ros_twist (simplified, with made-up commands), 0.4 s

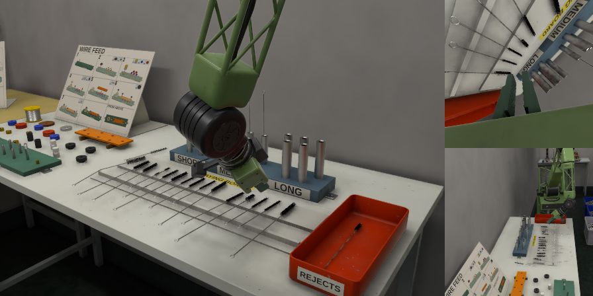R 697 -106 854, -9 -70 -71, 70 -55 46, 14. Base. Camera 401 610 1206, 45 -83 -33, -88 -47 -1

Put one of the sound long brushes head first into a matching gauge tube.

twist: {linear: {x: -0.085, y: 0.089, z: -0.063}, angular: {x: 0.14, y: 1.00, z: 1.02}}
gripper: {position: 0.014}
cmd_vel: {linear: {x: 0.000, y: 0.000}, angular: {z: 0.000}}
